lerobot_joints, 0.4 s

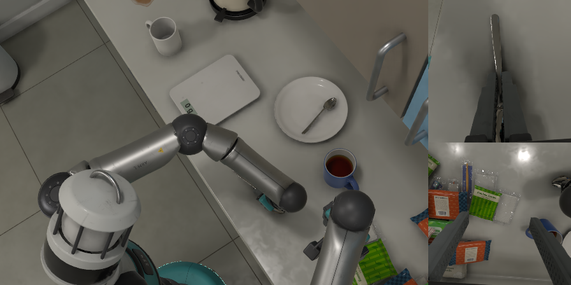R joints 124 39 -106 78 -66 101 -142, 449 -202 302, 0 0 -100, 0 100 0, 80. L joints 93 0 -121 72 99 -91 -8, 405 58 17, -11 48 -87, 97 24 0, 6. Torso joints 299. Camera 237 -341 1434, 9 38 -92, 84 -53 -13
{"right_j1.pos": 124.1, "right_j2.pos": 38.9, "right_j3.pos": -106.1, "right_j4.pos": 77.8, "right_j5.pos": -65.6, "right_j6.pos": 101.4, "right_j7.pos": -142.3, "right_grip.pos": 100, "left_j1.pos": 93.2, "left_j2.pos": 0.4, "left_j3.pos": -121.3, "left_j4.pos": 71.7, "left_j5.pos": 99.2, "left_j6.pos": -91.1, "left_j7.pos": -8.2, "left_grip.pos": 7, "t1.pos": 299.4}

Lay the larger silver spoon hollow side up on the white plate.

{"right_j1.pos": 124.1, "right_j2.pos": 38.9, "right_j3.pos": -106.1, "right_j4.pos": 77.9, "right_j5.pos": -65.6, "right_j6.pos": 101.4, "right_j7.pos": -142.2, "right_grip.pos": 100, "left_j1.pos": 95.5, "left_j2.pos": 1.9, "left_j3.pos": -119.9, "left_j4.pos": 74.1, "left_j5.pos": 99.6, "left_j6.pos": -92.2, "left_j7.pos": -8.9, "left_grip.pos": 0, "t1.pos": 299.4}
